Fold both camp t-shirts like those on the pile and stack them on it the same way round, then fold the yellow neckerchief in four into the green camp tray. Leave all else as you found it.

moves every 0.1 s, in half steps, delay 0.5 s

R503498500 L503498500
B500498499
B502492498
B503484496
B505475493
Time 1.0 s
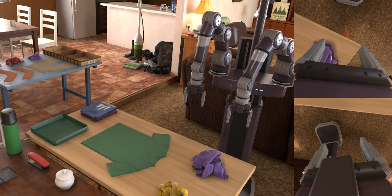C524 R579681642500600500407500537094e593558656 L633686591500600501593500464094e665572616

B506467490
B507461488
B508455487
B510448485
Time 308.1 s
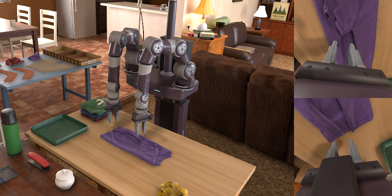C524 R457714634500600500411500454034e463590648 L499713601501600500411501454034e512588609

hold
Re493498488 Le485494494
Le490498497
hold
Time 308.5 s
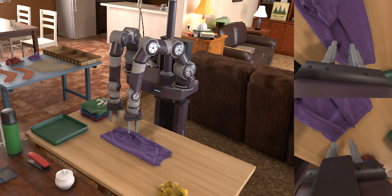C524 R458714636500600500403500476034e464589649 L488713604501600500403501476034e507589614

R501498502500500500503 L500498503
R504496505500510500500 L483496508500510500500
R506498508500524500500 L461498512500524500500
R509500508500530500500 L447500513500532500500
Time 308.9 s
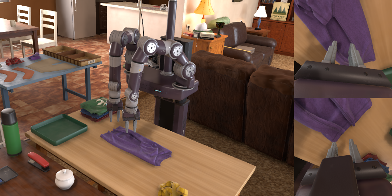C524 R458714637500600500402500479034e464589648 L487713604500600500402500479034e505589614

R510500507500532500500 L441502515500532500500
R510500507500532500500 L438500517498530501500
R512502506500532500500 L438502517498532501500
R512502506500532500500 L436504516500532500500
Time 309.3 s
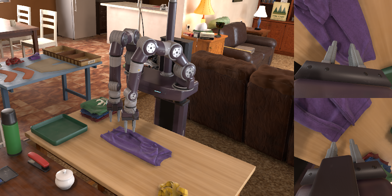C524 R459714637500600500401500484037e464589649 L484713605500600500401500484034e504589614

R514502505500530500500 L436506516501530502500
R512502503500530500500 L439506516501530502500
R512502503500532500500 L444506515500532503500
R512504503500532500500 L450508513500532503500
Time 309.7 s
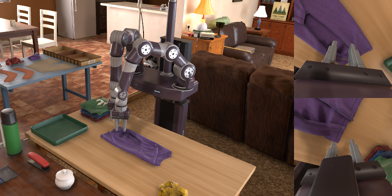C524 R460714638500600500400500509037e465589649 L470713608501600499400501509034e499593619

R510506503500530500500 L454508512500532500500
R508506501500530500500 L464510509500532500500
R508506501500532500500 L473512508500530503500
R506510501500526500500 L485516506500524503500
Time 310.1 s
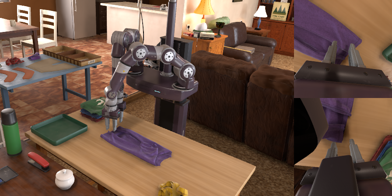C524 R463715639500600500405500532037e467589648 L456715611501600500405501532034e493599622

R504514499500518500500 L492520503501518502500
R504526499 L498530501500510500500
R503540500 L500540500
R503530500 L501530502
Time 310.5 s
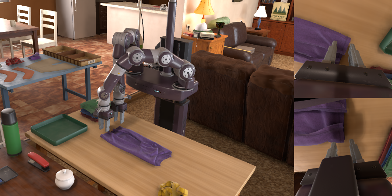C524 R465717640500600500416500554037e468591648 L447718613501600500416501555034e489606624

R503510500498500501500
hold
hold
R501498502
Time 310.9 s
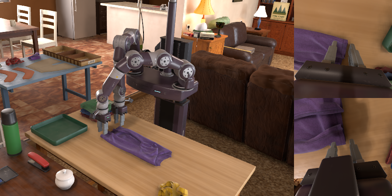C524 R466722639501600500423500563037e469595648 L445724614501600500423501564034e487611625

hold
L502498499
hold
hold
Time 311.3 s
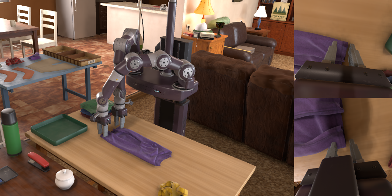C524 R466725639500600500423500563037e469599648 L445726614501600500423501564034e487614625

L503498500
hold
hold
hold
hold
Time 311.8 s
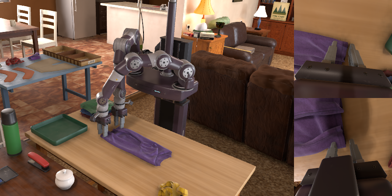C524 R466725639500600500423500563037e469599648 L445726613501600500423501564034e487614625

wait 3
R507504500 L506504501501500502503
R510508497 L510508503
hold
R504500499500502500500 L502500503
hold
Re501502504 Le522520506
Re500502507 Le547544512
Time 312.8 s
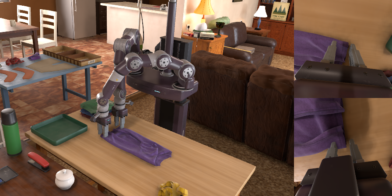C524 R466726639500600500423500563037e469600648 L445727614500600500423500564037e487615624

Re502504516 Le556558515
R503500500 L506500501
R507506500 L507504502
R509510498502500499500 L507508502
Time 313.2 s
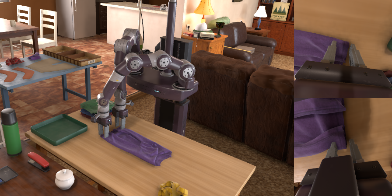C524 R467727639500600500423500564037e470601648 L446728614500600500423500564037e487615625

Re509510521
Re507506525
R503498500e507504525
Re507504525
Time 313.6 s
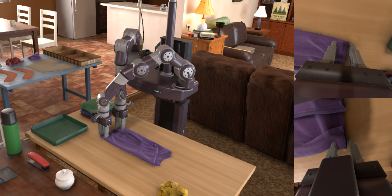C524 R467727639500600500423500564037e470601648 L446728614500600500423500564037e496624627

hold
hold
hold
R501500502 L501502502
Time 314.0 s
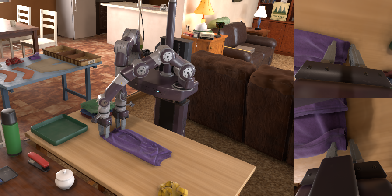C524 R468728638501600500423500564037e471602647 L446729614500600500423500564037e496624627

R501502502 L501504502
R503504500 L503504500
L503504500
R501502502 L503504500
R501504502 L501504502
hold
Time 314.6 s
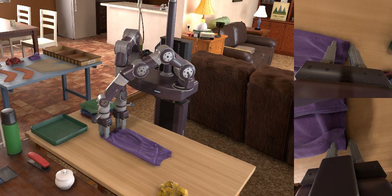C524 R468728638501600500423501564037e471602647 L446729614500600500423500564037e496624627

R501502502500500500495 L503504500500502500493
R501504502 L503504500
hold
hold
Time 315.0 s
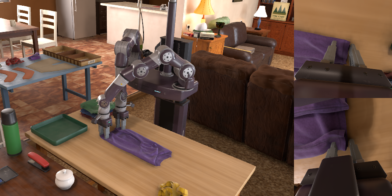C524 R468729638501600500423500564037e471603647 L446730614500600500423500564037e495625627

R501502502501500502493 L501502502501500502495
hold
R502504503500500500495 L501504502500500500494
hold
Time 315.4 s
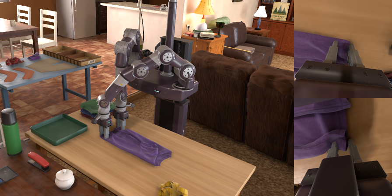C524 R468729638501600500423501564032e471604648 L447730614500600500423500564030e495626627

R501502504500500500494 L500502503501500502494
hold
R501504504501500502495 L501504502501500502495
hold
